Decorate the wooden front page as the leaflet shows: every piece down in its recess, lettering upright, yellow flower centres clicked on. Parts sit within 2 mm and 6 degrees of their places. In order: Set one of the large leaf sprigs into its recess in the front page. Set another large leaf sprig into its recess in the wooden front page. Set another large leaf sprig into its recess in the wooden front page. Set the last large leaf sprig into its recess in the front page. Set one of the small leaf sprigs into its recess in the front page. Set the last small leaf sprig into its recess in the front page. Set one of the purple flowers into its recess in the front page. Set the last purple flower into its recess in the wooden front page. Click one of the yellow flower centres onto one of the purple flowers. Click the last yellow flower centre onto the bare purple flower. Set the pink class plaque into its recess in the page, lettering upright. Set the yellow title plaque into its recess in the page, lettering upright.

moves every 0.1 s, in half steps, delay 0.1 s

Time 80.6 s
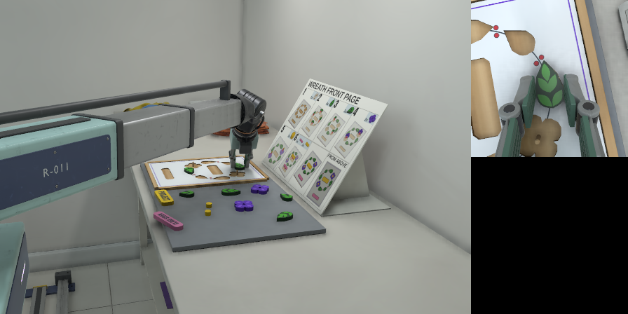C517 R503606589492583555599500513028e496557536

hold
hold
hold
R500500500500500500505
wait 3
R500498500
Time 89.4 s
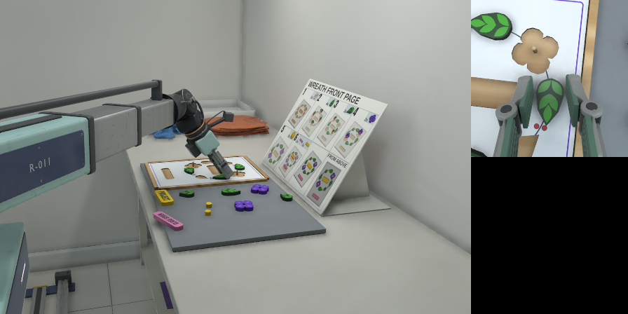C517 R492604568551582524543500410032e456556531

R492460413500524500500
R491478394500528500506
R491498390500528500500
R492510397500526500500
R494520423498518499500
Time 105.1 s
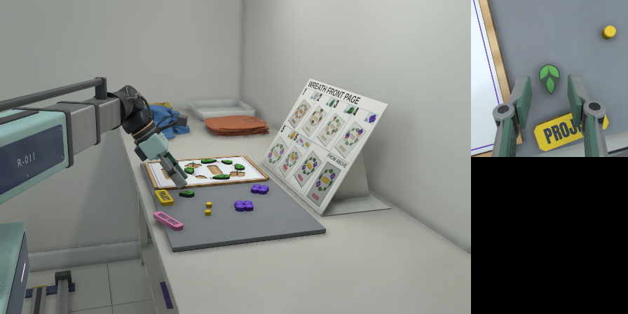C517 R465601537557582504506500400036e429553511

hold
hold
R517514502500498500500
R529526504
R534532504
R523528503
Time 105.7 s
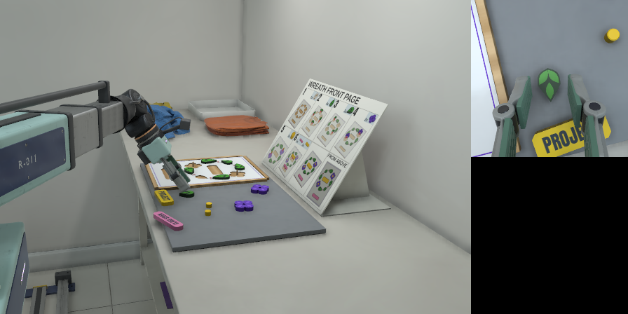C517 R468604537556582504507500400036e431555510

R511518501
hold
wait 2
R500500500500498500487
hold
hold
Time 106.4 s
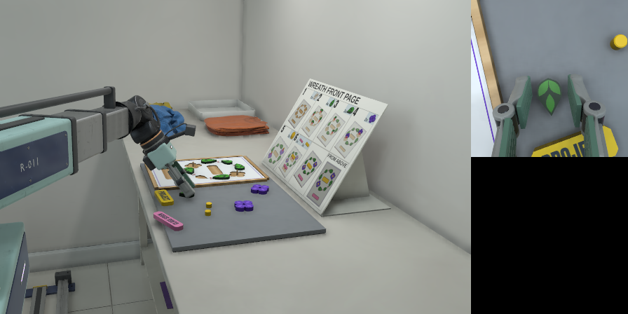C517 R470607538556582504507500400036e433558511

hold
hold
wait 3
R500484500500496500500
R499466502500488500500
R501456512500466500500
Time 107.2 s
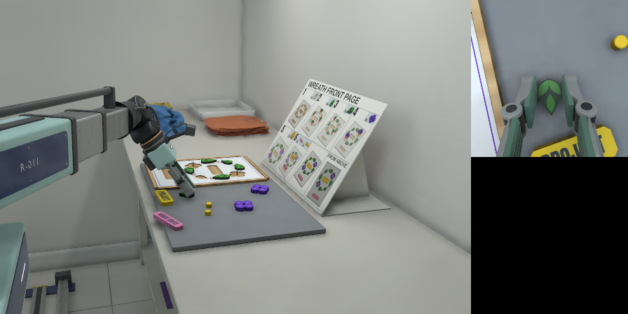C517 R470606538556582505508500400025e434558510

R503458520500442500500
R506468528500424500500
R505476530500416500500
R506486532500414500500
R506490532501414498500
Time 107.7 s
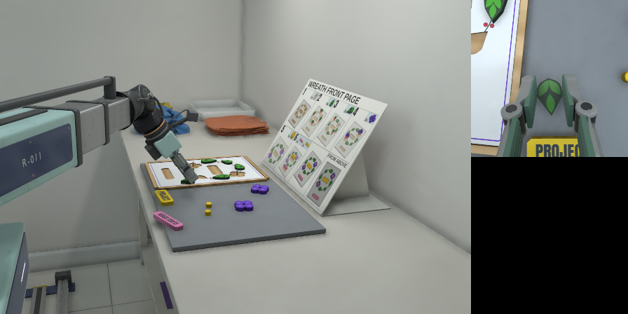C517 R471598541550583526546500411025e437551503

R507492530501414498500
R507494530502414501500
R507496530500414500500
R509498531500414500500
R508498533501412498500
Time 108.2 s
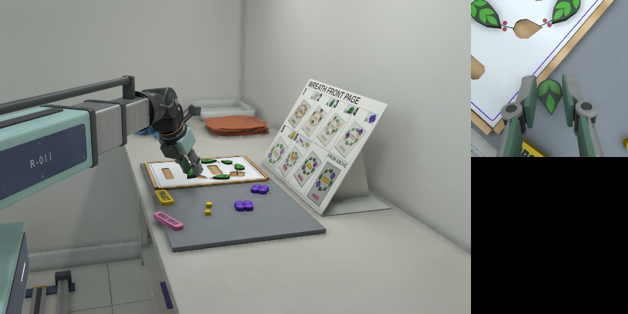C517 R472597548525583550589500455025e450549496

R508498533502412501500
R508500533502412501500
R508500533502414501500
R509502536500414500500
R508502538500414500500
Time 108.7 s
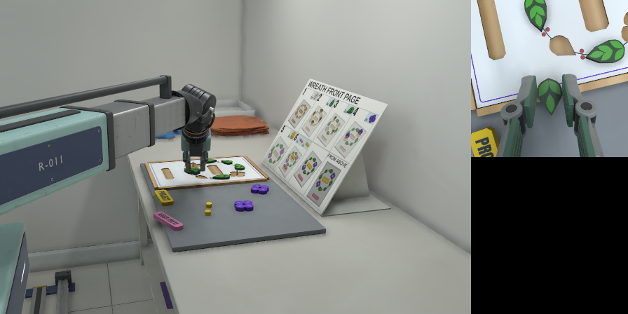C517 R474597555491583556599500515025e468550500

R508504542500412500500
R506506546502414501500
R508514551500414500500
R508522551500422500500
R506532541500444500500
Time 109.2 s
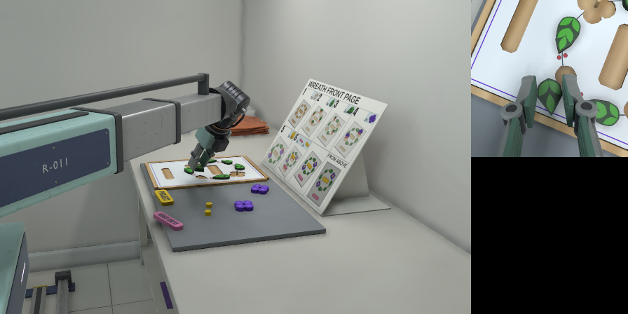C517 R475598564460582540571500570025e486551519

R503538526
R500530509
R499516502500498500500
R500504500
hold
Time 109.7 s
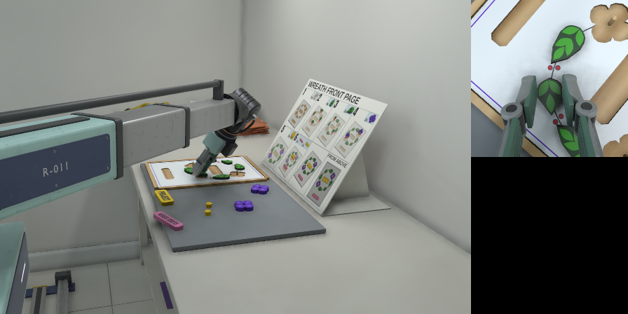C517 R476604569451582529552500586025e492556530

hold
R500502500
R500506500
R502510501
R502512501
hold
R500506500
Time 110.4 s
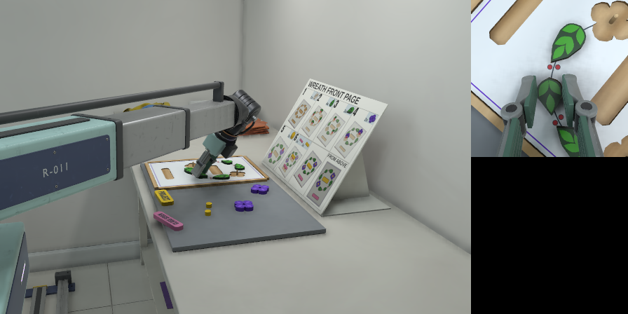C517 R476605569451582529552500586025e492557531

hold
hold
hold
R500502500500500500504
hold
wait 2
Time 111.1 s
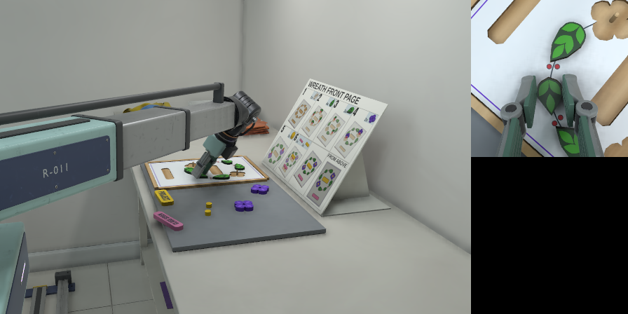C517 R476606569451582529552500586029e492558531

R500496500
R501482498500502500500
R504466493500508500500
R514456467500524500500
R529454438500544500500
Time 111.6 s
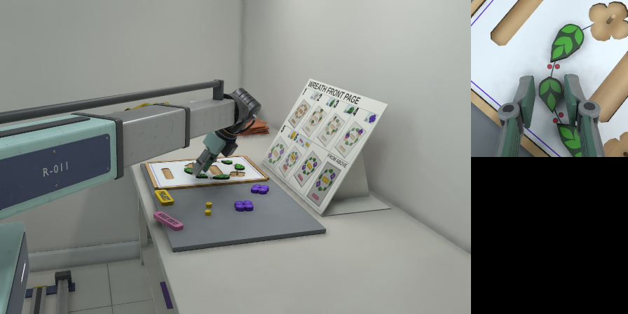C517 R476603569452582530554500584029e492556530

R541464415500564500500
R544476408500576500532
R543488410500582500500
R542494413500584500500
R540498417501584498500
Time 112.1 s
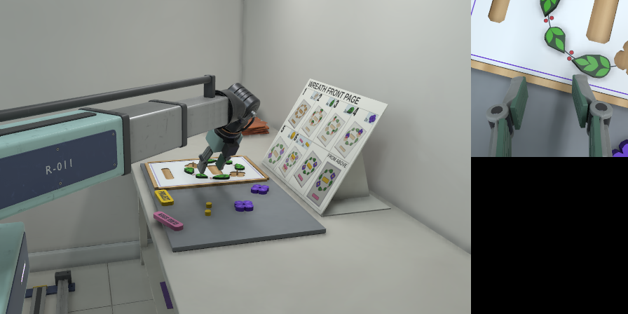C517 R485597552472582549587500550056e489550505

R539500419501584498500
R538500421500584500500
R538500421500584500500
R539502419500584500500
R540504417500582500500
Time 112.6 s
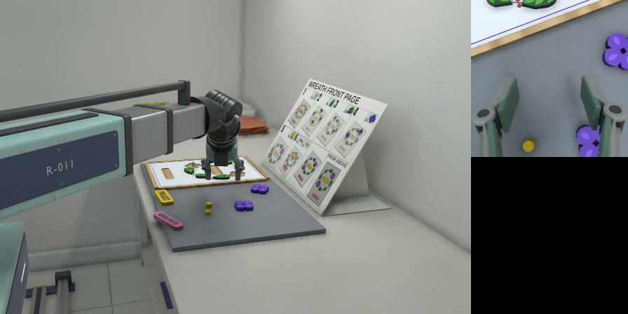C517 R493597535505582556600500491061e478549483

R543510414500578500500
R544516417500572500500
R537522431500556500500
R524526452500538500500
R513520475498520499500
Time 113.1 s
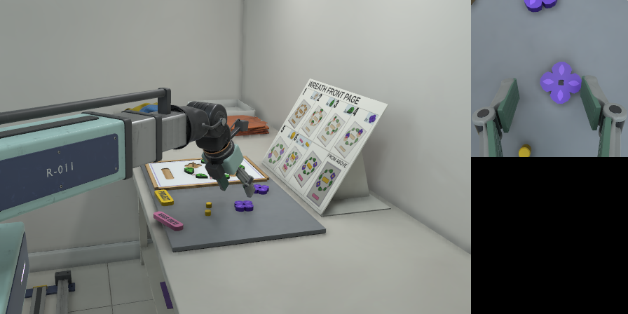C517 R501600518532582547583500444061e470551471

R505512489
hold
hold
hold
R509512513
R517524524
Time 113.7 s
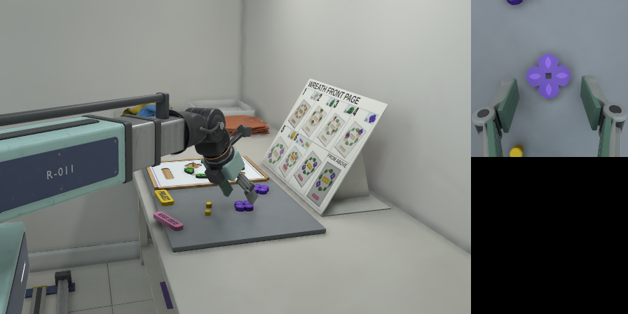C517 R502602516535583544579500439061e470553469

R520530528
R514528521
R506518510
R501510503
R500504500
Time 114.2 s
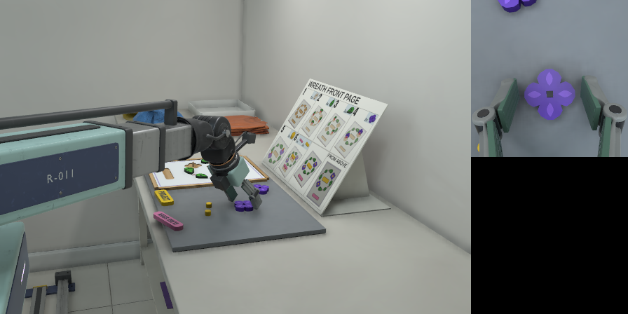C517 R505607520535583544579500439061e472558473

hold
R500500500502502501487
hold
hold
R500500500500500500500
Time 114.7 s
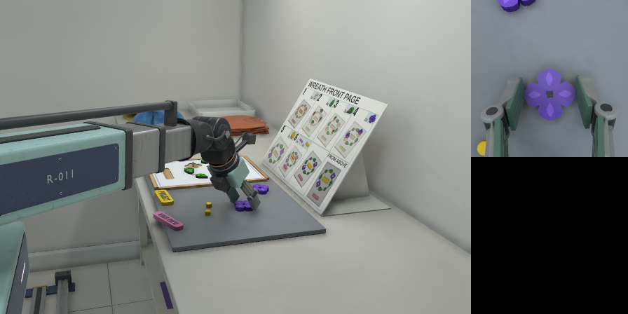C517 R505607520535582545579500438050e472558473

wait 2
R499482502
R500462509
R498448539500504500500
R496448574500508500500
R493462611500514500500
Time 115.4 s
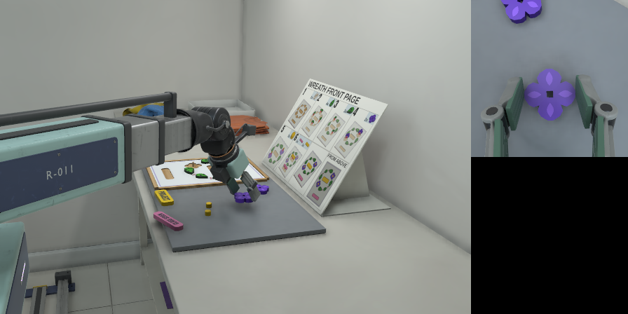C517 R505601523535582544578500437050e472554475

R491474628500518500500
R491488637500520500500
R489494640500520500500
R491500641500520500500
R490502639500520500500
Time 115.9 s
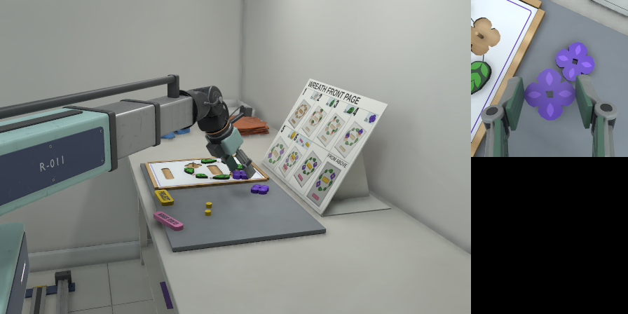C517 R503597550541583539569500428050e470549502

R490506634501518498500
R491510623501514498500
R494520591502510501500
R496528556
R499524524
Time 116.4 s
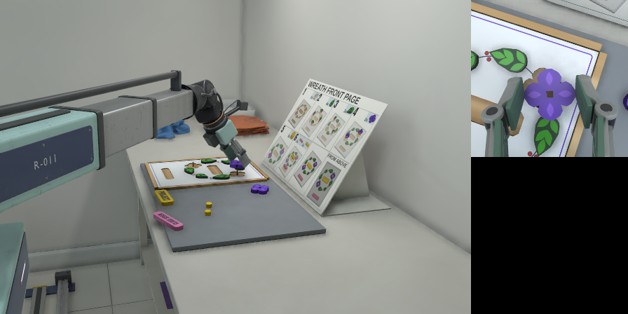C517 R502599575545582534561500420050e468551531

hold
hold
hold
R499504497
R499508497
R499512497
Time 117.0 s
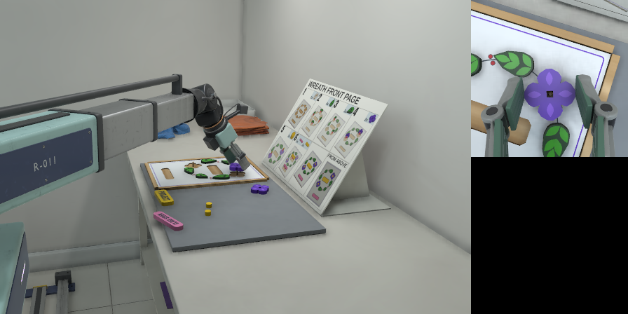C517 R502602577545583535560501420050e468554534

R500514500
R500518500
R500518500
R500518500
R500514500
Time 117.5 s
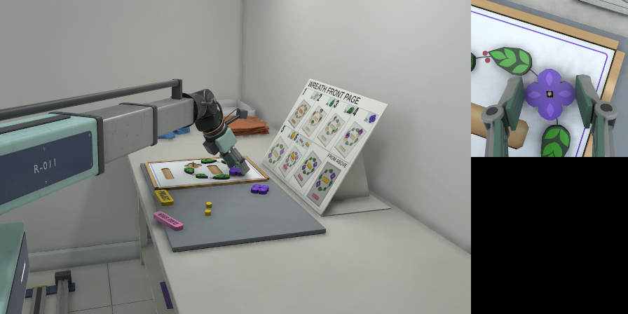C517 R501605577545583535560501420050e468556534

R500510500498500499500
hold
hold
R500504500500500500500
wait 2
R500504500500500500504
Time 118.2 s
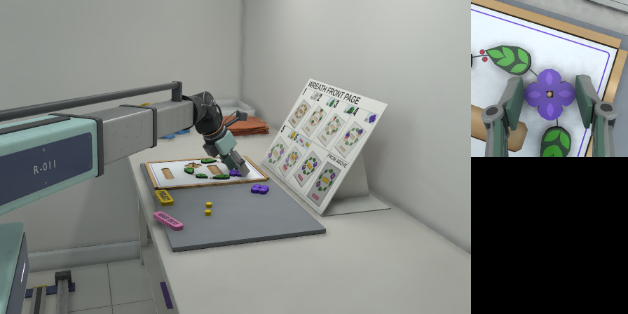C517 R501606577545582534560500420050e467558534

hold
hold
hold
R500490500
R501472498
R507456481500504500500
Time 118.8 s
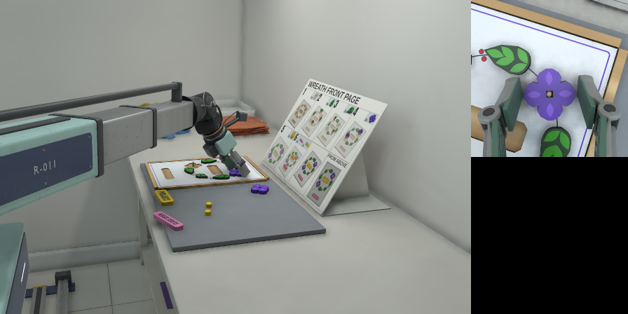C517 R501607577545582534560500420055e467558534

R516446450500508500500
R529454416500514500500
R537470391501518498500
R540490381501522498506
R539504383501520498500
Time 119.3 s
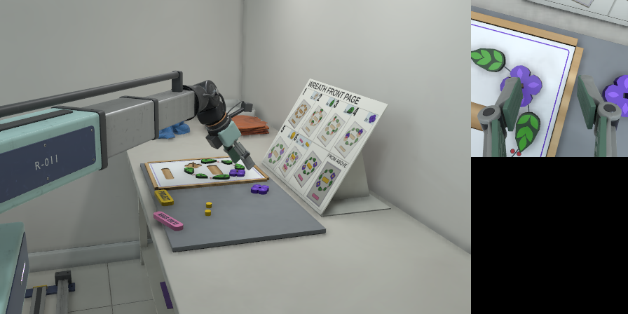C517 R505598566547582531555500417055e469550524

R533516400500518500500
R523526429
R515526458498508499500
R507518481
hold
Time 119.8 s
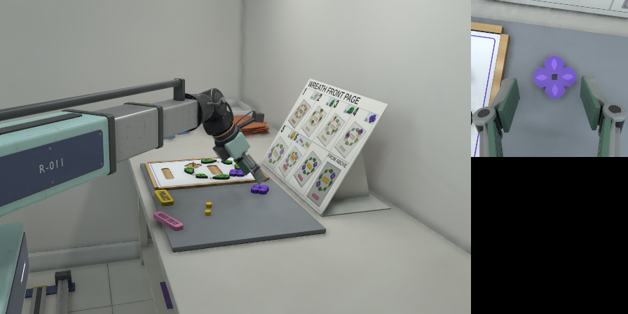C517 R512601546551582526545500411061e472553509

R500502500500500500500
hold
hold
R514512507
R527524514
R529532514
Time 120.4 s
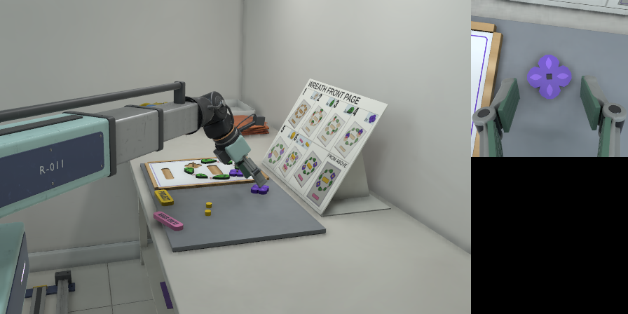C517 R512602546551582526545500411061e473554509

R520528510
R509518505
R504510502
hold
hold
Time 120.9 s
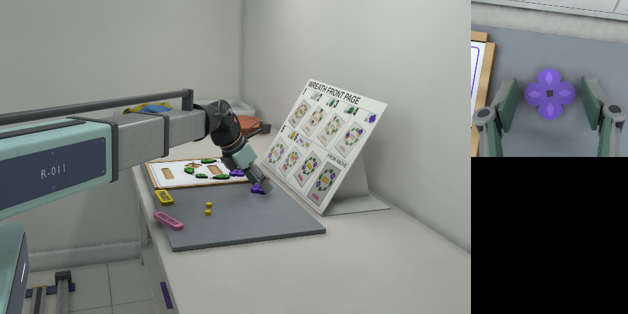C517 R516607548551582526545500411061e476559511

R500500500500498500487
hold
hold
hold
hold
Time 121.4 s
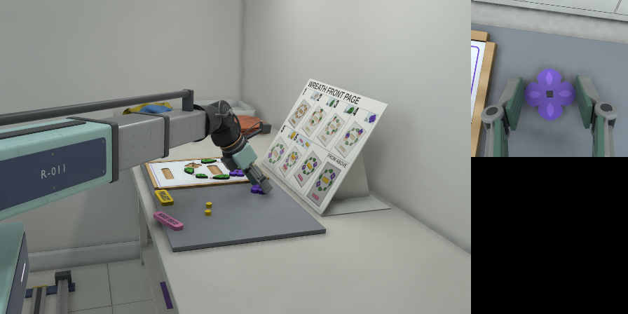C517 R516607548551582526546500411050e476559511

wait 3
R499482502
R495464506500502500500
R474450525
R449450548500504500500
R425460572500506500500
R411472587500510500500
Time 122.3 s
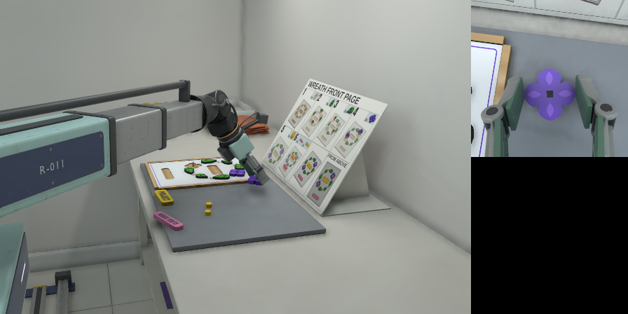C517 R513600551551582526545500411050e473553514

R406486593500512500500
R403494594500512500500
R403498594500512500500
R403500594500510500500
R402502596500510500500
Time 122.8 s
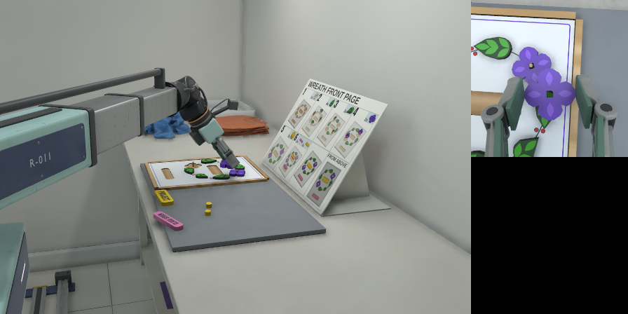C517 R494597570553582521538500407050e456550534

R403504594500510500500
R407506590500510500500
R416512581500508500500
R439520559
R461530536
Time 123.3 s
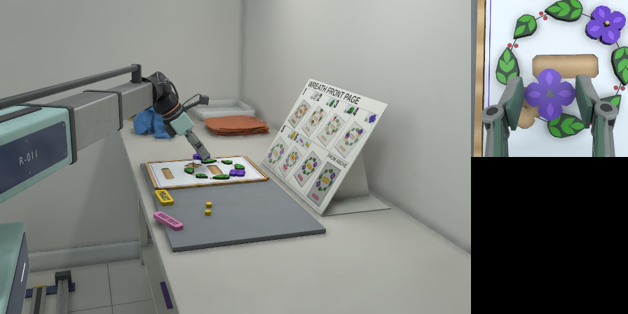C517 R474598590555582517530500405050e439551555

R483524516
hold
hold
hold
R500504500
R500506500
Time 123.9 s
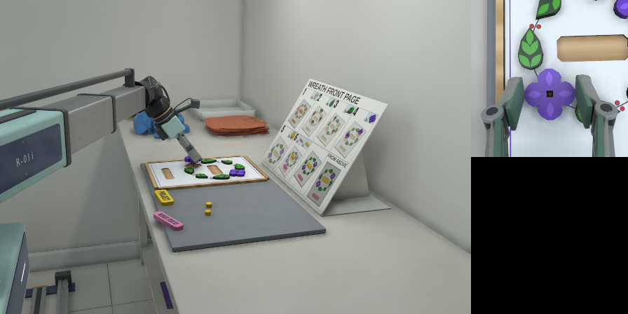C517 R469602594555582517530500405050e434554560

R500510500
R500514500500502500500
R500518500
R500518500
R500518500
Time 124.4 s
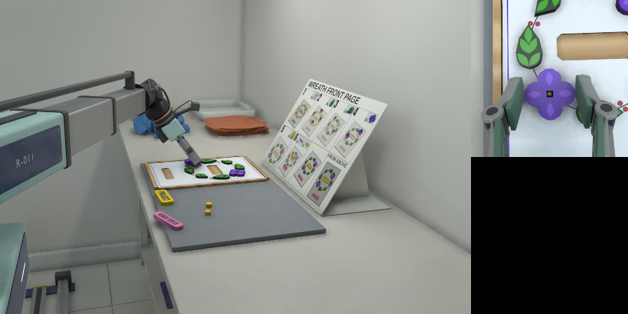C517 R469604594555582517529500404050e434556560

R500514500
R500510500
hold
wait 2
R500502500500500500504
hold
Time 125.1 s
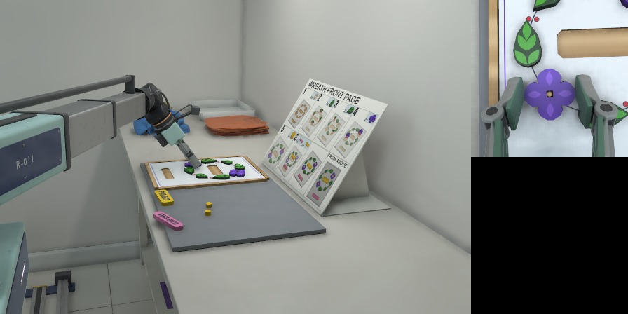C517 R469606594555582517529500404050e434558560

hold
hold
R500498500
R501482498
R502466492499498502500
R507452463499494506500
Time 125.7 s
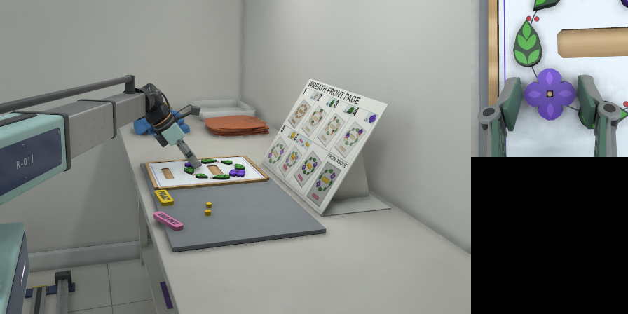C517 R469606594555582517529500404055e434558560

R512450432496490512500
R517460399495486515500
R520474380493482519470
R523486370491480522500
R524494369489478526500
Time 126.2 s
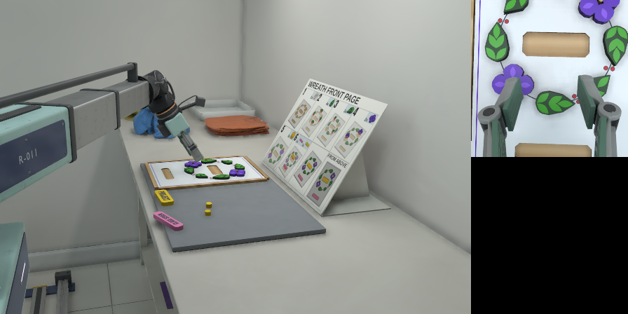C517 R471597580547586518536500407055e440548545

R524498369486476527500
R525498371486474529500
R523498370484474528500
R526498370482474527500
R523500370483474525500
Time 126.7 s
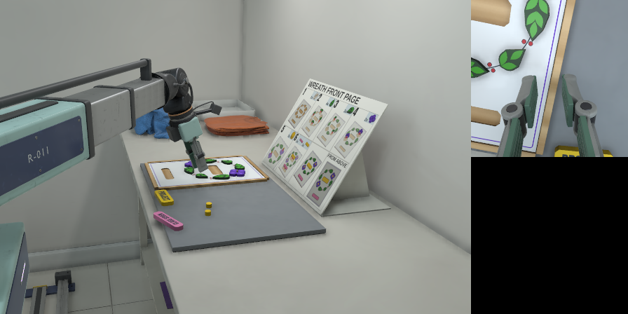C517 R476596553527595516552500415025e454543519

R525500371481474524500
R523502370482476522500
R522506372481478520500
R521514378485482517500
R519522391487484513500
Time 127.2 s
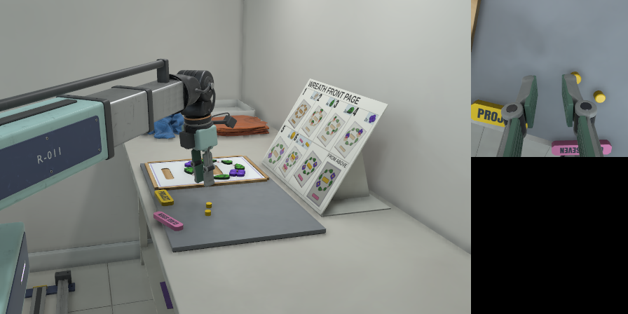C517 R481597525508599507567500426025e467541498

R515530418490488511500
R509532446492492507500
R505524473
hold
hold
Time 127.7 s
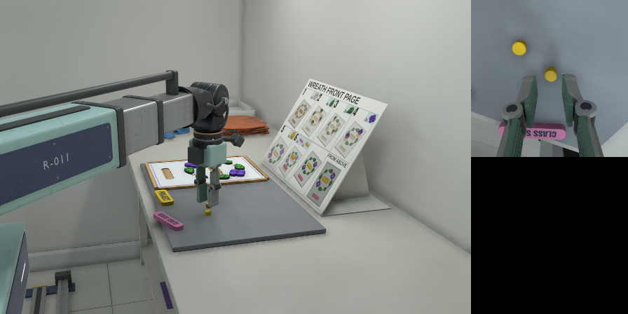C517 R484602509500600501573501431025e472545486

hold
hold
R502512501
R502524501
R501532503
R501528503
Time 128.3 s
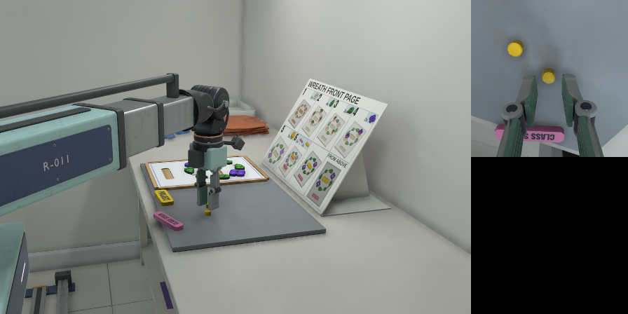C517 R484604508500600500573500431025e472547486

R499518502
R500510500
hold
hold
R500500500500500500487
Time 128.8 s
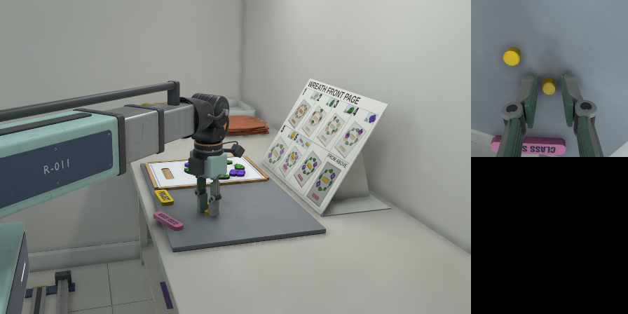C517 R484608509500600500573500431025e472550487

hold
hold
hold
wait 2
R502480501
R503460508
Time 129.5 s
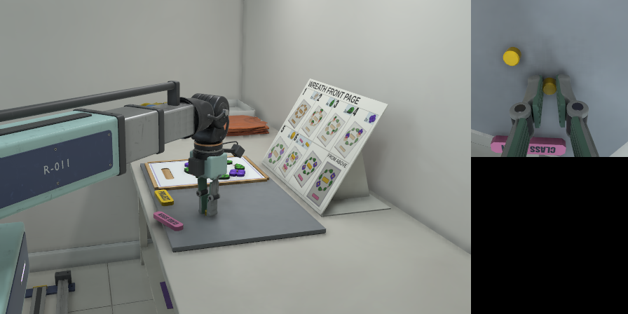C517 R484608509500600500573500431013e472550487

R510442539
R518440572
R526454607
R532470626
R534486636
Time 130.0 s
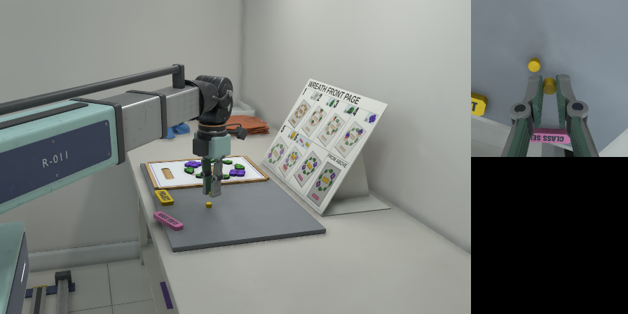C517 R487598518500600500573500431013e475542496

R537494640
R534498641
R534500641
R534502641
R535504639
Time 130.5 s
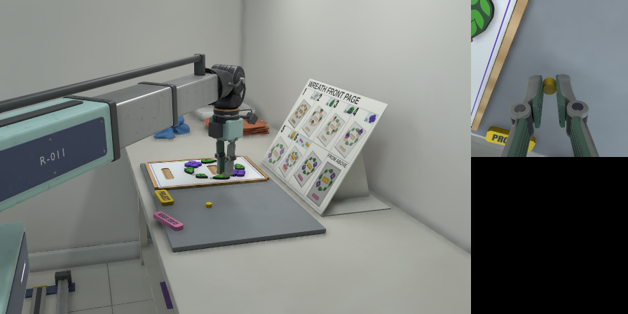C517 R494596547500600500573500431013e483540525

R533510633
R530518623
R522530590
R515538555
R506530523
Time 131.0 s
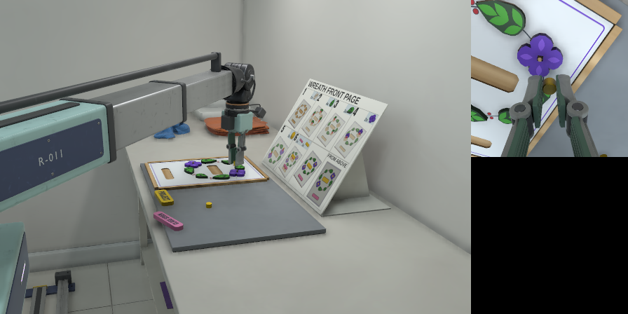C517 R501599574500600500573500431013e491542551

hold
hold
hold
R500502500
R498506499
R498508499
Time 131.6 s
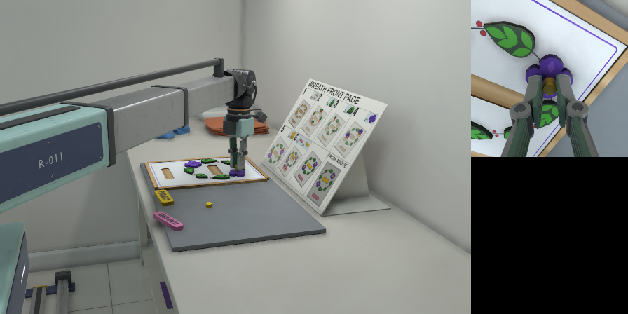C517 R502603577500600500573500431013e491546554

R498508499
R500508500
R500508500
hold
R500504500
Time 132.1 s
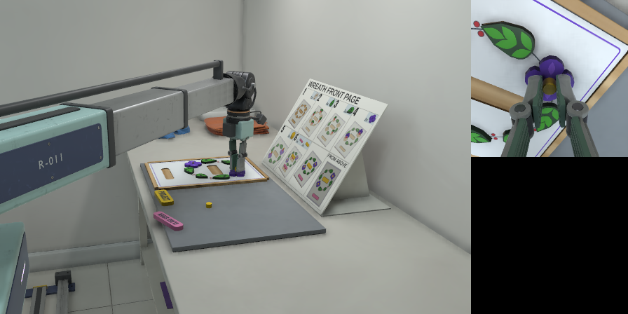C517 R501604577500600500573500431013e491547554

hold
hold
R500502500500500500507
hold
hold
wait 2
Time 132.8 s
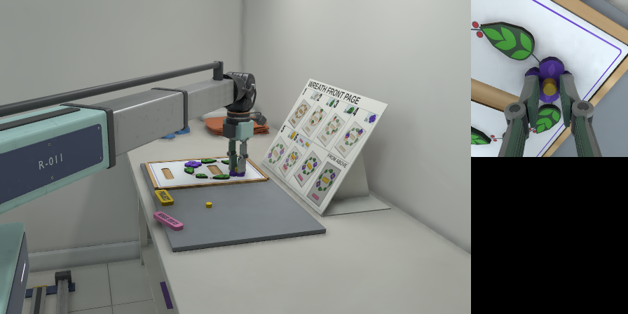C517 R501605577500600500573500431020e491548554

hold
R500492500
R502480501
R502474501
hold
R500490500
hold
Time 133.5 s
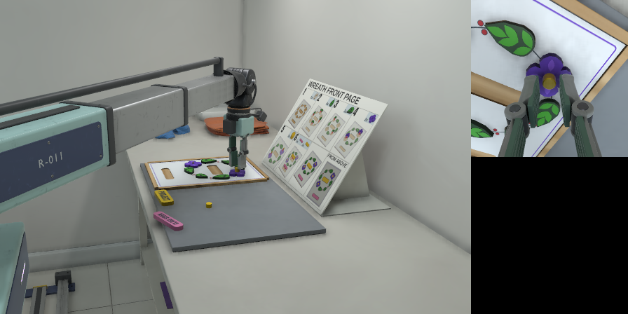C517 R502601577500600500573500431020e491545554

R500498500500500500480
hold
hold
hold
hold
